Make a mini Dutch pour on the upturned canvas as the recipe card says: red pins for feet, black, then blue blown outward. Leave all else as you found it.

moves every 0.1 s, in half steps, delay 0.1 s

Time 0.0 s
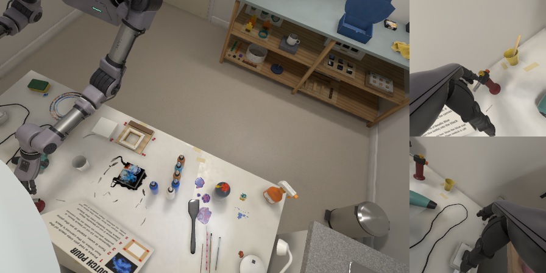C562 R276726399500600500459500409096t515488623i526605624m505606625r484606622l460602603e323684493 L358743317500600500541500591096t515512623i526395624m505394625r484394622l460398603e428680395

hold
B498501500
B491505500
B482511500
B473516500
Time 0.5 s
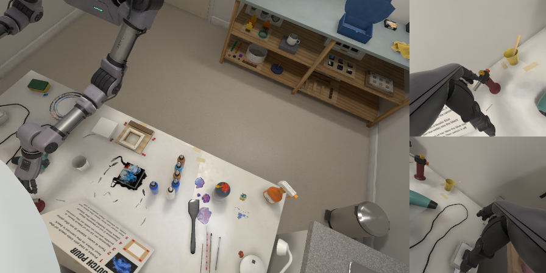C562 R279726401500600500459500409096t515488623i526605624m505606625r484606622l460602603e327684495 L361742320500600500541500591096t515512623i526395624m505394625r484394622l460398603e431680397

B465521500
B458525500
B452528501
B448530501
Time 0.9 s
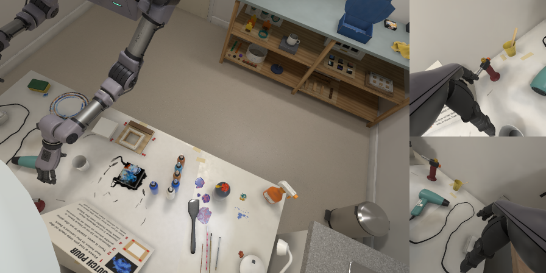C562 R297726413500600500459500409096t515488623i526605624m505606625r484606622l460602603e344684507 L379743332500600500541500591096t515512623i526395624m505394625r484394622l460398603e448680409

B445532500
B442534500
B441534500
B443533501
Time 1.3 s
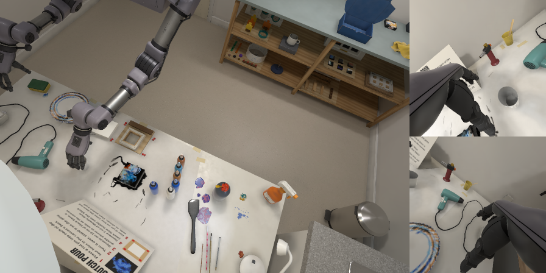C562 R321726430500600500459500409096t515488623i526605624m505606625r484606622l460602603e368684524 L403743348500600500541500591096t515512623i526395624m505394625r484394622l460398603e472680426

B446532501
B450529500
B455526500
B461523500
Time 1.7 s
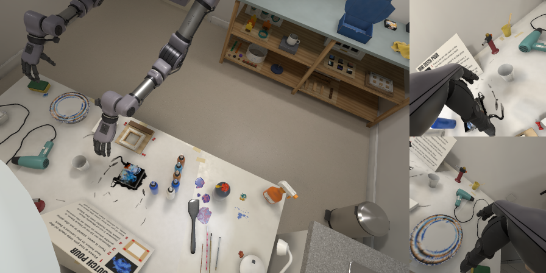C562 R342726445500600500459500409096t515488623i526605624m505606625r484606622l460602603e389684539 L424743364500600500541500591096t515512623i526395624m505394625r484394622l460398603e493680441

B469518500
B477514500
B486508500
hold
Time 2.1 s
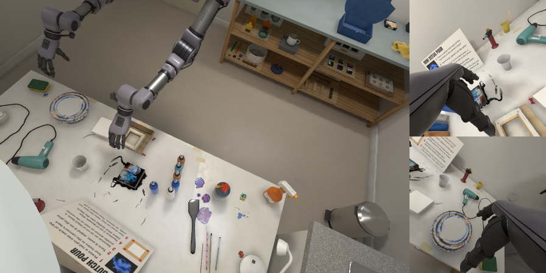C562 R352726452500600500459500409096t515488623i526605624m505606625r484606622l460602603e399684546 L434743371500600500541500591096t515512623i526395624m505394625r484394622l460398603e503680448

hold
hold
hold
hold
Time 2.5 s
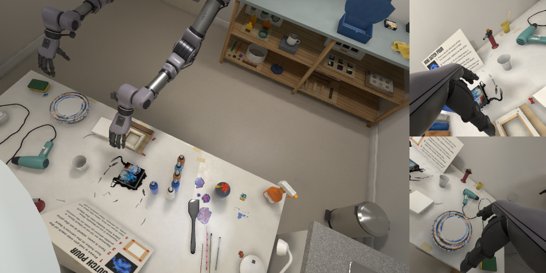C562 R352726452500600500459500409096t515488623i526605624m505606625r484606622l460602603e399684546 L434743370500600500541500591096t515512623i526395624m505394625r484394622l460398603e503680448

hold
hold
L503500499
L509502495496500498500
L519506489491498496500
